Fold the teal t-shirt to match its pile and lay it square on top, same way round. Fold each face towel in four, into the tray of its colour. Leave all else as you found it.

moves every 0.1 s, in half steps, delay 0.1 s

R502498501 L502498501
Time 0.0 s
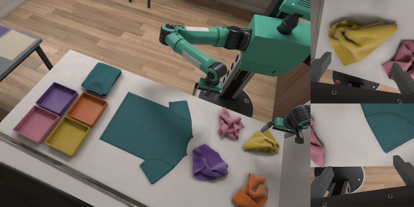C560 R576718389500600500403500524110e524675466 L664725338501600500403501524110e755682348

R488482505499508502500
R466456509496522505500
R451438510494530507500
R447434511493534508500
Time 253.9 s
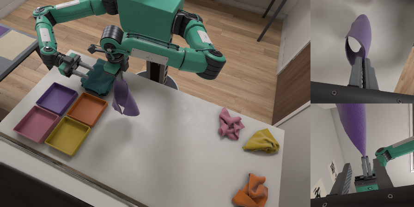C560 R430672390593509463537500593040e344677496 L466664374501600500540500592003e557632373

B499529500
B499540501
B499548501
R506498500 B498555501
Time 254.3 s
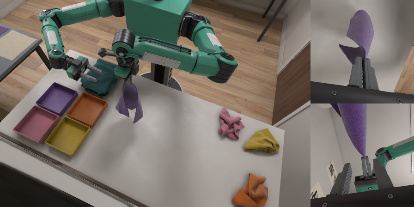C560 R448672383593509464536500593040e359677489 L485664367500600500540500592003e572632367

B498561501
B498566501
B499569501
B498570502
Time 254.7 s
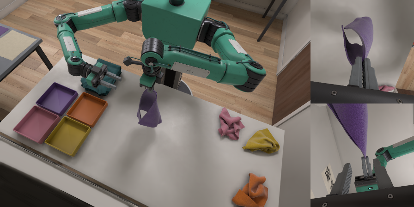C560 R474672372593509464536500593040e384677478 L511663356500600500540500592003e597632357

B498570502
B498567501
B499563501
B499559501
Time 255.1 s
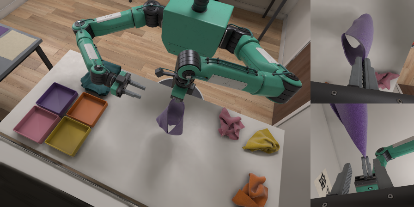C560 R500672361593509464536500593040e410677467 L537663345500600500539500592003e624632346

B499552501
B499544501
B499535501
B499525500
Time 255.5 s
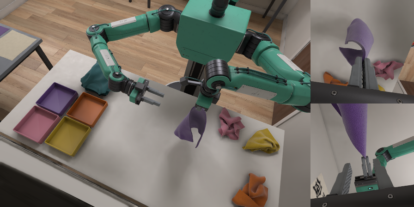C560 R516672354593509465536500593040e428677459 L553664339500600500539500592003e642632339

B499513500
hold
hold
hold
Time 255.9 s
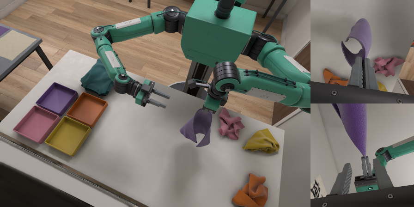C560 R518672354593509464536500593040e431677458 L555664338500600500539500592003e645632338

L504498501
hold
hold
hold
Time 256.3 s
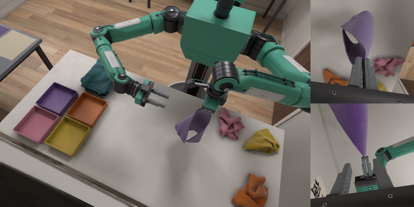C560 R519672353593509465536500593040e431677458 L555664338500600500539500592003e645632338

hold
hold
hold
hold
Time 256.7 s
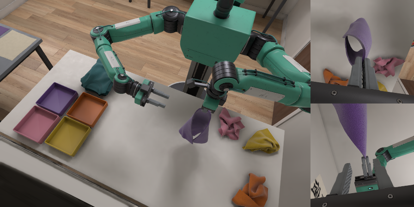C560 R518672353593509465536500593040e431677458 L555664338500600500539500592003e645632338

hold
hold
hold
hold
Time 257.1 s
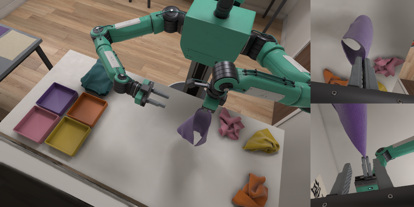C560 R518672353593509465536500593040e431677458 L555663338500600500539500592003e645632338

hold
hold
hold
hold
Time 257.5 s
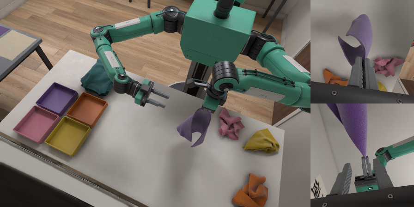C560 R518672353593509465536500593040e431677458 L555664338500600500539500592003e645632338

hold
hold
hold
hold
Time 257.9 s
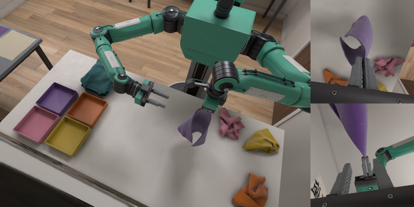C560 R518672353593509465536500593040e431677458 L555664338500600500539500592003e645632338

hold
hold
hold
hold
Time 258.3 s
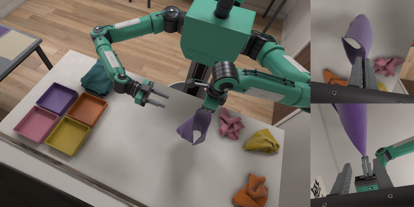C560 R518672353593509465536500593040e431677458 L555664338500600500539500592003e645632338

hold
hold
hold
hold
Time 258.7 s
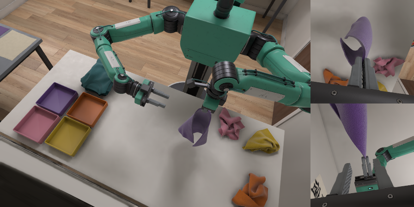C560 R518672353593509465536500593040e431677458 L555664338500600500539500592003e645632338

hold
hold
hold
hold
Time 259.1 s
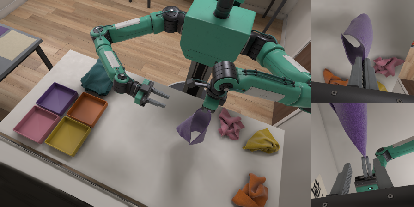C560 R518672353593509465536500593040e431677458 L555664338500600500539500592003e645632338

hold
hold
hold
hold
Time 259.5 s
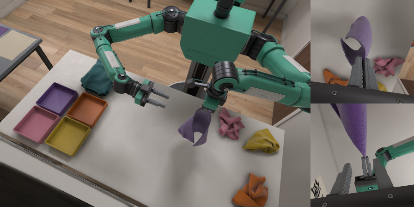C560 R518672353593509465536500593040e431677458 L555664338500600500539500592003e645632338

hold
hold
hold
hold
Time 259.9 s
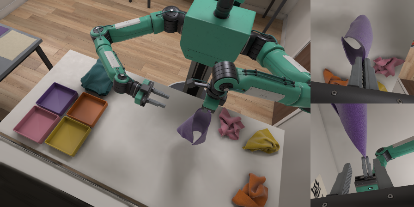C560 R518672353593509465536500593040e431677458 L555664338500600500539500592003e645632338

hold
hold
hold
hold
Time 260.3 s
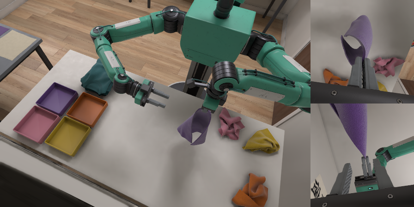C560 R518672353593509465536500593040e431677458 L555664338500600500539500592003e645632338

hold
hold
hold
hold
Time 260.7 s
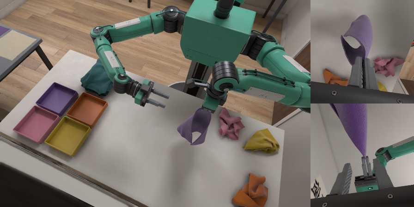C560 R518672353593509465536500593040e431677458 L555664338500600500539500592003e645632338

hold
hold
hold
hold
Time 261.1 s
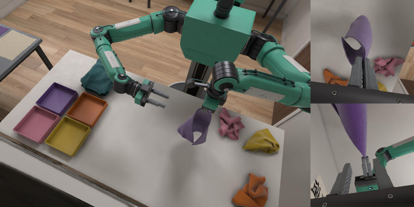C560 R518672353593509465536500593040e431677458 L555664338500600500539500592003e645632338

hold
hold
hold
hold
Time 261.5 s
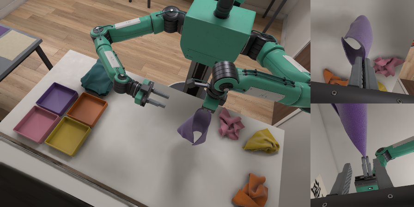C560 R518672353593509465536500593040e431677458 L555664338500600500539500592003e645632338

hold
hold
hold
hold
